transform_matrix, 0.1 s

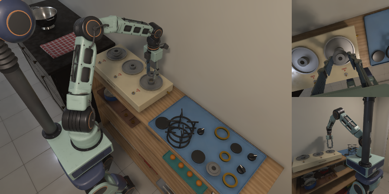R 549 120 166, -2 -1 -100, -1 -100 1, 56. Base. Camera -72 -527 980, 43 49 -76, 75 -66 1
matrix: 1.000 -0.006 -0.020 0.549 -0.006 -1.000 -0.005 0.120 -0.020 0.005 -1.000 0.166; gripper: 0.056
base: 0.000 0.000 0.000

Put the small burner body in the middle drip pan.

matrix: 1.000 -0.005 -0.020 0.549 -0.005 -1.000 -0.001 0.173 -0.020 0.001 -1.000 0.162; gripper: 0.046
